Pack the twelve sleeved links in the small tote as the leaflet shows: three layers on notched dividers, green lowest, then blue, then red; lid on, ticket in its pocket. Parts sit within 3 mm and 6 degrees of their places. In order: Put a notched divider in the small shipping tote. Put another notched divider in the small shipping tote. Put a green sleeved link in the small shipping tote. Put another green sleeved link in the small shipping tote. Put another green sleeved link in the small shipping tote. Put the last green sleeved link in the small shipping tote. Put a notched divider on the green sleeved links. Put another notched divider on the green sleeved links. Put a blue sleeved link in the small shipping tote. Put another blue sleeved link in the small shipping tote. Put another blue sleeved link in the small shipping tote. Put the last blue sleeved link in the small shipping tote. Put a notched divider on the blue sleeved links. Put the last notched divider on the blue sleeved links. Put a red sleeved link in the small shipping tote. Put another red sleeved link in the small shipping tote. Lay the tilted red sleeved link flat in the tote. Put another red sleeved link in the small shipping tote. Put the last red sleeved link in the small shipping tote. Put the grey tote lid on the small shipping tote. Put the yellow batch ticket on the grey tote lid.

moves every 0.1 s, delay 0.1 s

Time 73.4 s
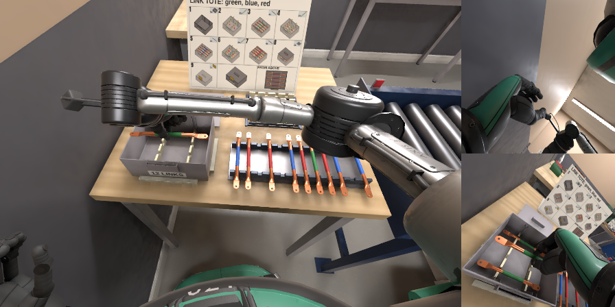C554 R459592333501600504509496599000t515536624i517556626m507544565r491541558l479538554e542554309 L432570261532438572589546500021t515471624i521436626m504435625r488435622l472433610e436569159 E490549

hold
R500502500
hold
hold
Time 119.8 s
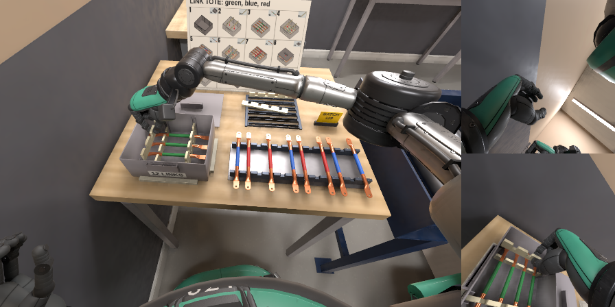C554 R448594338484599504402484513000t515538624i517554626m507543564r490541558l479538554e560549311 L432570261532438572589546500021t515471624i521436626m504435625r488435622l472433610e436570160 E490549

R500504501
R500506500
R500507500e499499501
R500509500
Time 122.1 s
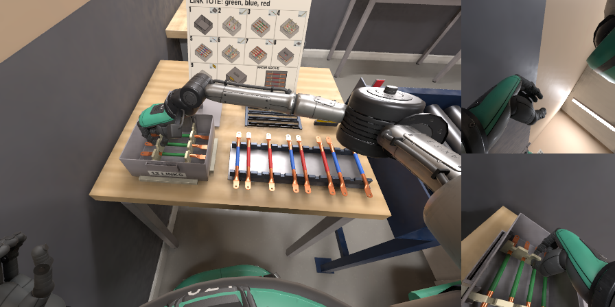C554 R448607338485599502402485512003t515533624i516560625m507543566r491541559l479538555e558554310 L432570261532438572589546500021t515471624i521436626m504435625r488435622l472433610e436569159 E490549

Rm500500505
R500497500l500501503
R500493500m499500502r500500502
R503485500m499500502r500500502
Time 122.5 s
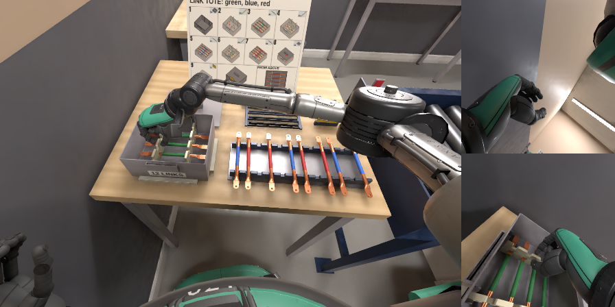C554 R448606338485599502402485512004t515533624i516562625m507543571r491540564l479539559e559554310 L432570261532438572589546500021t515471624i521436626m504435625r488435622l472433610e436569159 E490549

R508477499499500498500
R519472498499499495500m500500502
R533474495499498491500m500500502r500500501
R544478494498498488500e527477502
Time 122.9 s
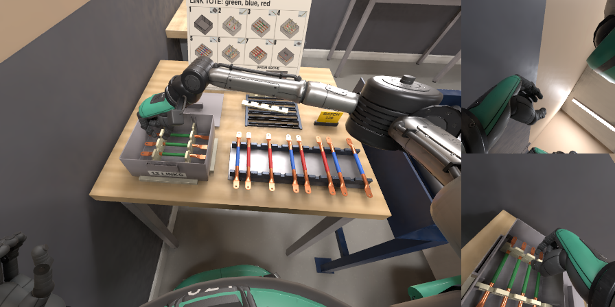C554 R456596337491600502401491511004t515533624i516562625m506543573r491540565l479539559e564548311 L432570261532438572589546500021t515471624i521436626m504435625r488435622l472433610e436569159 E490549

R550483493497498486500e528477500
R552487492497497485500
R552491492498497485500
R552497492498497485500
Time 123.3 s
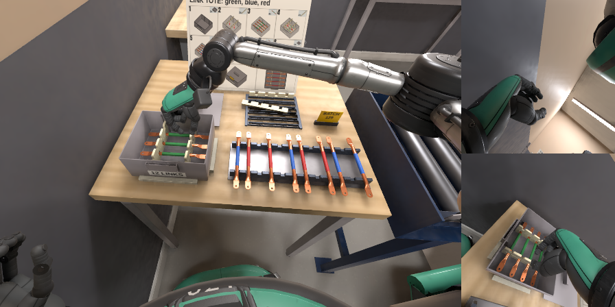C554 R476592333510600499401510509004t515533624i516562625m506543574r491540566l479539559e575542307 L430571260533438571589546499021t515471624i521436626m504435625r488435622l472433610e433571158 E490549

R552505493498498485500
R548515494498498487500
R541524495498498490500e521501490
R531529496498499494500e515503492
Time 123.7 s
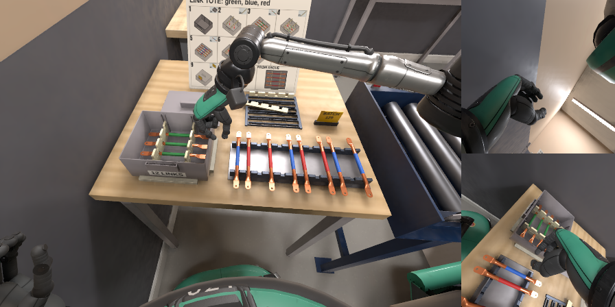C554 R495597331526596498404526506004t515533624i516562625m506543574r491540566l479539559e584541304 L430572260533438571589546499021t515471624i521436626m504435625r488435622l472433610e433571158 E490549

R520528498499499497500
R511523499
R505515500500500499500
R503509500
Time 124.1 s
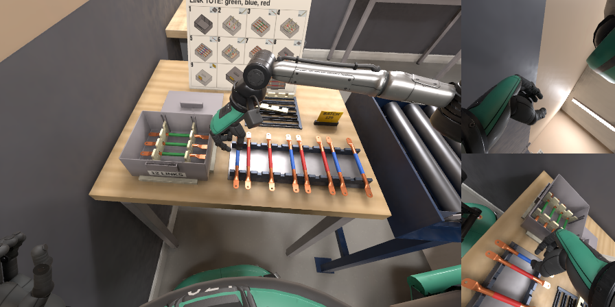C554 R501606330529596497404529505004t515533624i516562625m506543574r491540566l479539559e587543301 L430572260533438571589546499021t515471624i521436626m504435625r488435622l472433610e433571158 E490549

hold
hold
hold
R502504500
R503509499
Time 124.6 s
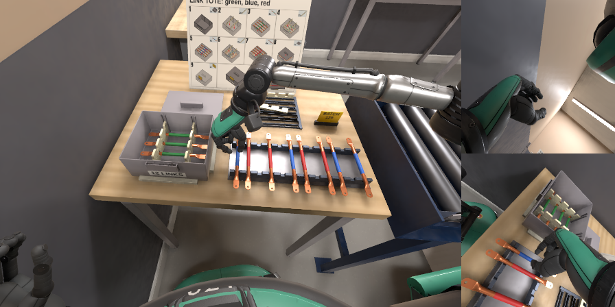C554 R502607330529596497405529505004t515533624i516562625m506543574r491540566l479539559e588544301 L430572260533438571589546499021t515471624i521436626m504435625r488435622l472433610e433571158 E490549

R504513499500501500500
R504513499
R504511500
R502507500
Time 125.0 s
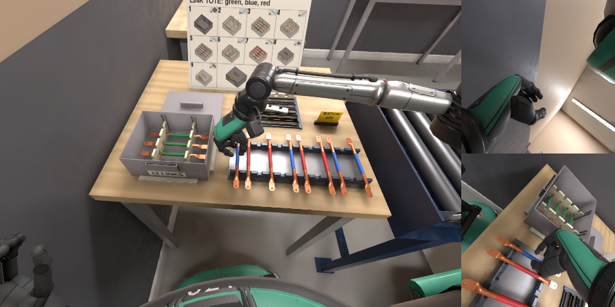C554 R503612330529596497405529506004t515533624i516562625m506543574r491540566l479539559e589546300 L430572260533438571589546499021t515471624i521436626m504435625r488435622l472433610e433571158 E490549

hold
hold
hold
Rt500504500i500496500
hold
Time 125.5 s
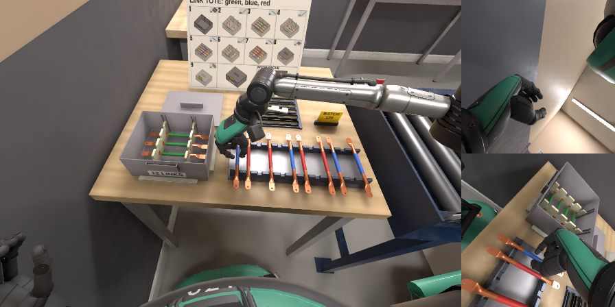C554 R504613330529596497405529506004t515533624i516562625m506543574r491540566l479539559e589546300 L430572260533438571589546499021t515471624i521436626m504435625r488435622l472433610e433571158 E490549

hold
Rt500499500i500496500
Ri500496500
Rt500502500i500499500
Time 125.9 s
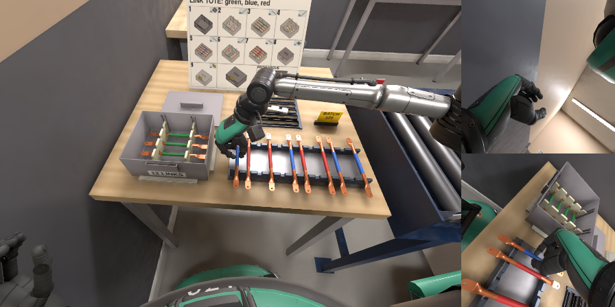C554 R503613330529596497405529506000t515535624i516558626m506543574r491540566l479539559e588546300 L430572260533438571589546499021t515471624i521436626m504435625r488435622l472433610e433571158 E490549

Rt501508498i501497498m500500499r499500499l500500499
Rt501510497i501495497m500500497r500500497l500500497
R501497500l501500497
R500491500i501493498m500500497r500500497
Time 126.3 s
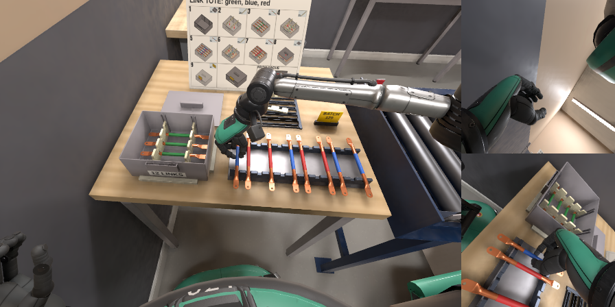C554 R504613330529596497405529506000t515537624i516557625m506543573r490540565l479539558e588546300 L430572260533438571589546499021t515471624i521436626m504435625r488435622l472433610e433571158 E490549

R500488500t500507498m500500497r500500497l501501498
Ri501492498m500500497l500500498
Rm500500497r500500497l500500498
Rt501507498m500500497r500500497l500500498
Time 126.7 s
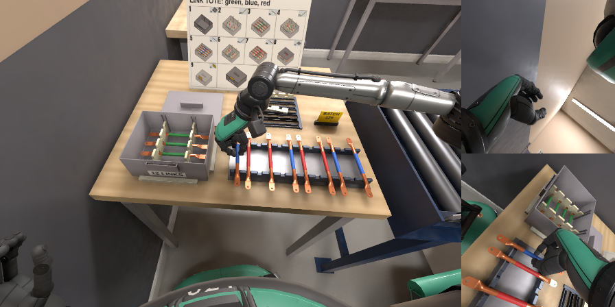C554 R504610330529596497405529506000t515537624i516557625m506543569r490540561l479539555e589545300 L430572260533438571589546499021t515471624i521436626m504435625r488435622l472433610e433571158 E490549

hold
Rm500500497r500501498l501499500
Rl501499500
hold
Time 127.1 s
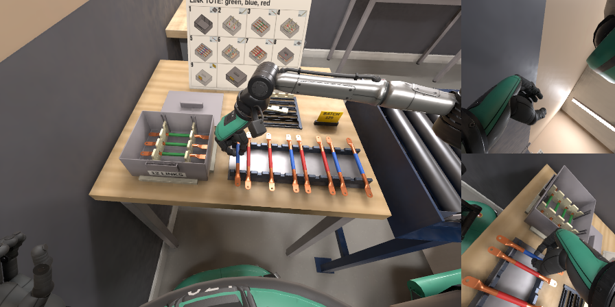C554 R504610330529596497405529506000t515537624i516557625m506544565r491540558l479539553e589545300 L430572260533438571589546499021t515471624i521436626m504435625r488435622l472433610e433571158 E490549

Rl501499501
R500499500
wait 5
R500494499
R499487499500501500500
R496476500500504500500
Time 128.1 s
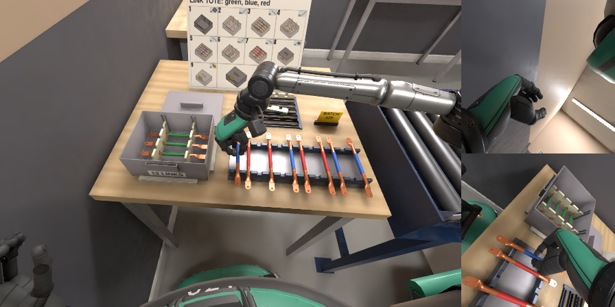C554 R504609330529596497405529506000t515537624i516557625m506544565r491540558l480538554e589544300 L430572260533438571589546499021t515471624i521436626m504435625r488435622l472433610e433571158 E490549

R492468499500508500500
R486466498500513500500e494485506
R482470498500518500500
R479478498500520500500
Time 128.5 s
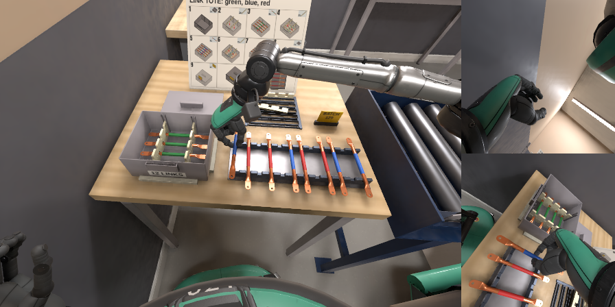C554 R501598329529596494406529516000t515537624i516557625m506544565r491540558l480538554e588541301 L430572260533438571589546499021t515471624i521436626m504435625r488435622l472433610e433571158 E490549

R479484498501521500500
R480489498501521501500
R480492498501521501500
R480495498500521500500
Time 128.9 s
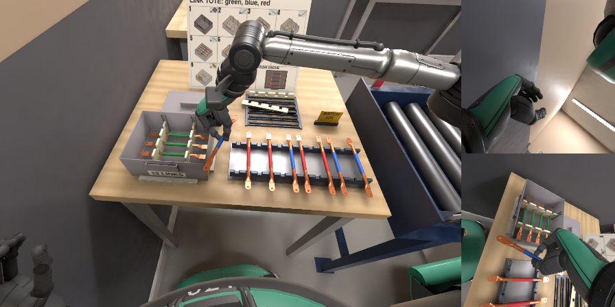C554 R491591328525596486416528546000t515537624i516557625m506544565r491540558l480538554e582537305 L430572260533438571589546499021t515471624i521436626m504435625r488435622l472433610e433571158 E490549

R479496497500520500500
R480498498500521500500
R480499498501521501500e479495507
R480500498501521501500
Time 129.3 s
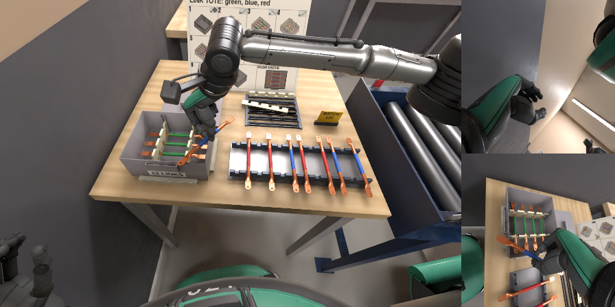C554 R483590327520596479432529568000t515537624i516557625m506544565r491540558l480538554e574537308 L430572260533438571589546499021t515471624i521436626m504435625r488435622l472433610e433571158 E490549

R480499497501520500500
R480500497500521500500
R480501497500521500500
R480502497500521500500
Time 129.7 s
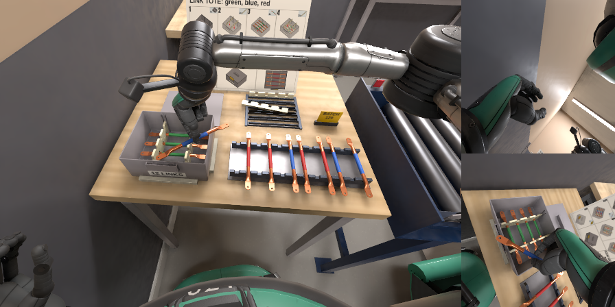C554 R475590326513596475455528585000t515537624i516557625m506544565r491540558l480538554e564536310 L430572260533438571589546499021t515471624i521436626m504435625r488435622l472433610e433571158 E490549

R480502497501521500500
R480502497501521500500
R480502497501520500500
R481503497500519500500e473500500
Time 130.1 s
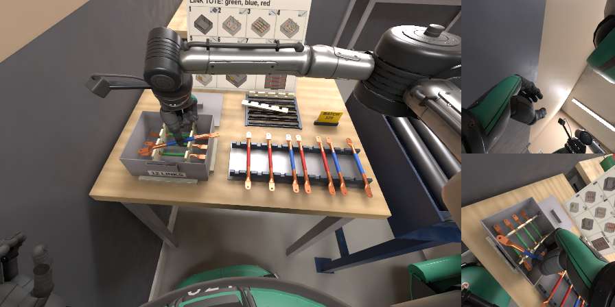C554 R466591324505596473481528594000t515537624i516557625m506544565r491540558l480538554e553537311 L430572260533438571589546499021t515471624i521436626m504435625r488435622l472433610e433571158 E490549

R482505497501518500500e475500499
R485506497501516500500e479503498
R488507497500513500500e483504498
R492506498500508501500
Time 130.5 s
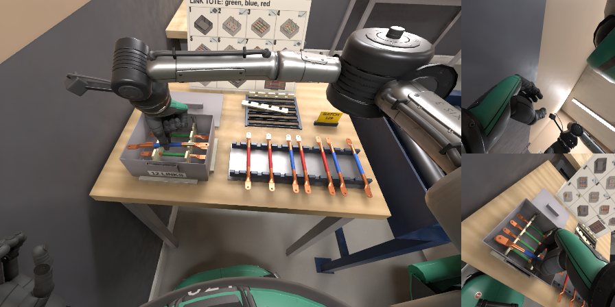C554 R461591325500596473500527596000t515537624i516557625m506544565r491540558l480538554e547536313 L432570261532438572589546500021t515471624i521436626m504435625r488435622l472433610e436570159 E490549

R496506500500504500500
R499504500500502500500
hold
hold
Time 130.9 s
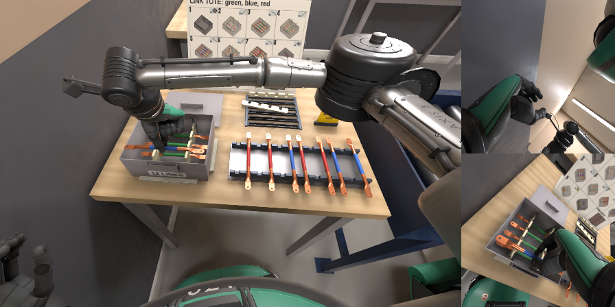C554 R458594324497596473508528596000t515537624i516557625m506544565r491540558l480538554e543537313 L432570261532438572589546500021t515471624i521436626m504435625r488435622l472433610e436570159 E490549

hold
R500504500
R500510500501501501500
R500517500
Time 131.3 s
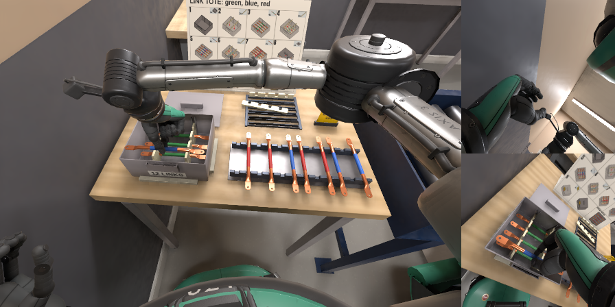C554 R458595324497596473508527596000t515537624i516557625m506544565r491540558l480538554e544538313 L432570261532438572589546500021t515471624i521436626m504435625r488435622l472433610e436570159 E490549

R500521500
R500521500
R500518500
R500514500
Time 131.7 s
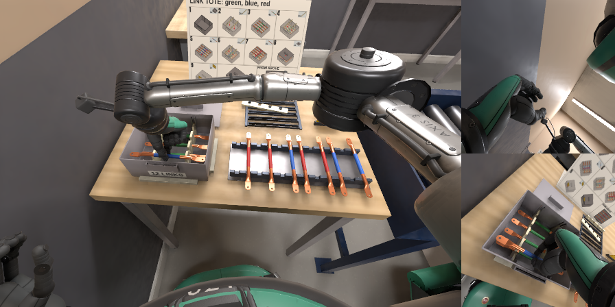C554 R458603324496596473509527596000t515537624i516557625m506544565r491540558l480538554e544542312 L432570261532438572589546500021t515471624i521436626m504435625r488435622l472433610e436570159 E490549

R500511500
R500508499
R500505500
R500502500
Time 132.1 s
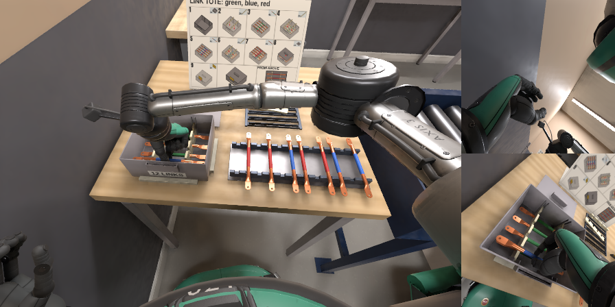C554 R458607324496596473509527596000t515537624i516557625m506544565r491540558l480538554e543544312 L432570261532438572589546500021t515471624i521436626m504435625r488435622l472433610e436570159 E490549

R500501500
hold
hold
Rt501504499i501496499l499500500
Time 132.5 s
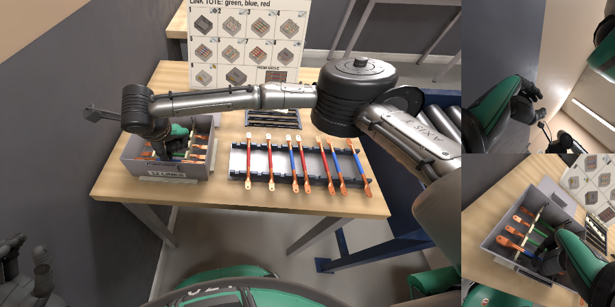C554 R458608324496596473509527596000t515537624i516557625m506544565r491540558l480538554e543544312 L432570261532438572589546500021t515471624i521436626m504435625r488435622l472433610e436570160 E490549

Rt500501500i500500501l500500501
Rt500499500i500501500l501500500
Rt500498500i500502500l501500500
Rt500498500
